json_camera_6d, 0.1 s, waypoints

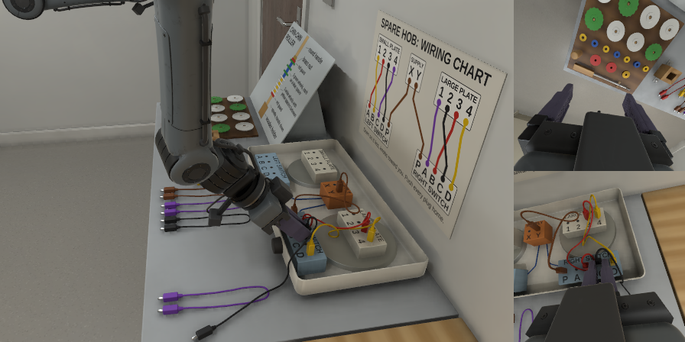R 78 108 761, 66 56 51, 19 53 -83, 11. L -257 -362 1258, -1 84 54, 40 50 -77, 94. Base. Camera 589, 1 -84 -54
{"right": {"position": [0.078, 0.108, 0.761], "rotation": [0.729, -0.642, -0.237, 0.194, 0.526, -0.828], "gripper": 0.011}, "left": {"position": [-0.257, -0.362, 1.258], "rotation": [0.915, -0.209, 0.346, 0.404, 0.496, -0.769], "gripper": 0.094}, "base": [0.000, 0.000, 0.000]}

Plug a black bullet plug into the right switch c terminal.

{"right": {"position": [0.079, 0.117, 0.767], "rotation": [0.729, -0.643, -0.237, 0.194, 0.526, -0.828], "gripper": 0.000}, "left": {"position": [-0.257, -0.362, 1.258], "rotation": [0.915, -0.209, 0.345, 0.404, 0.496, -0.769], "gripper": 0.094}, "base": [0.000, 0.000, 0.001]}
